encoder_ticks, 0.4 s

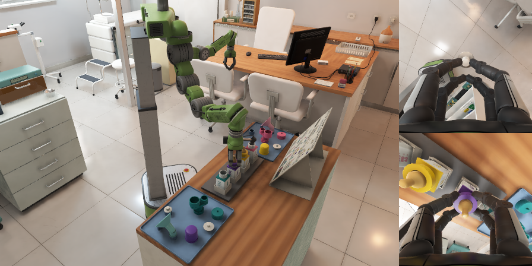R joints 74 28 27 61 113 157 144, 228 -706 120, 1 0 -100, -27 -96 0, 22, tips 19 -18 146, 18 19 146, -18 19 146, -18 -19 146. L joints 27 36 27 46 125 141 -96, 588 450 122, 0 0 -100, 97 -26 0, 10, tips 18 13 146, 18 -13 146, -18 -4 146, -18 7 146. Torso joints 759. Base. Camera -158 -1679 952, 19 82 -55, 97 -23 -1
2892,2370,2352,2743,3336,3829,3688,22,19,-18,146,18,19,146,-18,19,146,-18,-19,146,2350,2460,2355,2575,3475,3649,953,10,18,13,146,18,-13,146,-18,-4,146,-18,7,146,759,0,0,2048

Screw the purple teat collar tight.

2891,2374,2343,2749,3329,3835,3725,7,18,13,128,19,-25,117,-17,-25,117,-17,24,118,2350,2462,2353,2574,3476,3648,954,0,18,3,142,19,1,140,-18,10,139,-18,-6,140,759,0,0,2048
